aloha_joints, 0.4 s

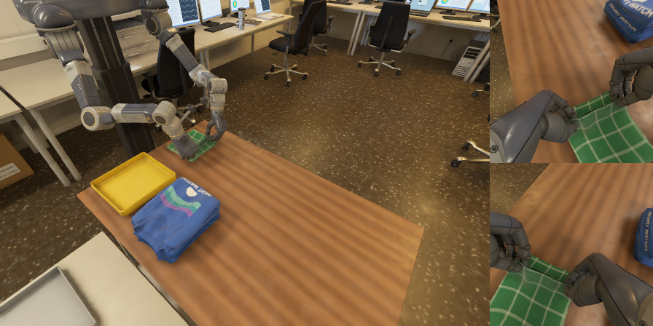R joints 13 44 -42 65 37 -86 35, 533 -55 838, -48 30 -82, 86 1 -51, 0, tips 16 38 124, 21 53 126, 4 49 126, -12 47 121, -28 49 109. L joints 17 42 -45 68 40 -85 37, 526 61 842, -47 -36 -80, -86 -1 51, 0, tips 15 -43 123, 22 -55 125, 4 -54 125, -13 -49 122, -28 -52 109. Torso joints 607. Base. Camera 1228 -529 1514, -46 57 -68, 77 64 1
[0.297, 0.731, -0.777, 1.195, 0.697, -1.486, 0.652, 0.00, 0.015, -0.043, 0.123, 0.022, -0.055, 0.125, 0.004, -0.054, 0.125, -0.013, -0.049, 0.122, -0.028, -0.052, 0.109, 0.220, 0.761, -0.735, 1.129, 0.653, -1.494, 0.612, 0.00, 0.016, 0.038, 0.124, 0.021, 0.053, 0.126, 0.004, 0.049, 0.126, -0.012, 0.047, 0.121, -0.028, 0.049, 0.109, 0.607, 0.000, 0.000, 0.000]

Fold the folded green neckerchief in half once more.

[0.269, 0.758, -0.764, 1.107, 0.723, -1.469, 0.627, 0.00, 0.017, -0.054, 0.118, 0.021, -0.046, 0.122, 0.004, -0.050, 0.123, -0.013, -0.049, 0.122, -0.028, -0.052, 0.109, 0.190, 0.791, -0.723, 1.032, 0.677, -1.471, 0.585, 0.00, 0.016, 0.047, 0.121, 0.021, 0.049, 0.124, 0.004, 0.046, 0.124, -0.012, 0.047, 0.121, -0.028, 0.049, 0.109, 0.607, 0.000, 0.000, 0.000]
